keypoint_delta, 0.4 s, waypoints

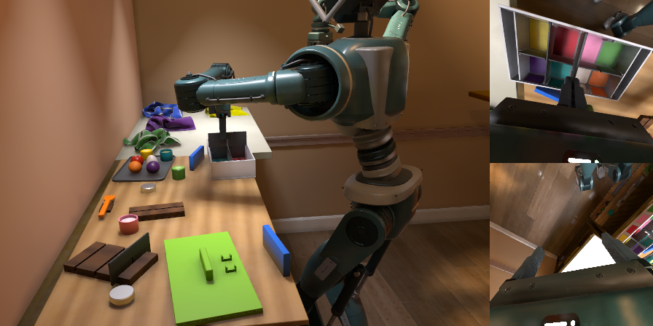R 269 171 1596, 0 100 0, -59 0 -81, 110. L -83 372 1404, -1 100 0, 14 0 -99, 3. Base. Camera 1332, -1 32 95, 100 2 0

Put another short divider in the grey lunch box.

R500500500 L503509499499501504501501495 B500500500
